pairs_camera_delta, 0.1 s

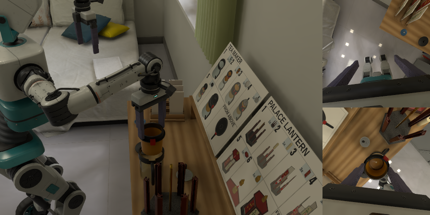R -34 78 1139, 0 83 56, -75 37 -55, 83. L -334 -281 1460, 0 83 56, 65 42 -63, 128. Base. Camera 926, 0 -83 -56

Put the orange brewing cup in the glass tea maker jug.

R: position x=-2 y=+22 z=+10 rotation rx=-0.1 ry=-0.1 rz=+0.1 grip=-10 | L: position x=+0 y=+0 z=+0 | base forward=+0 left=+0 turn_left=+0.0
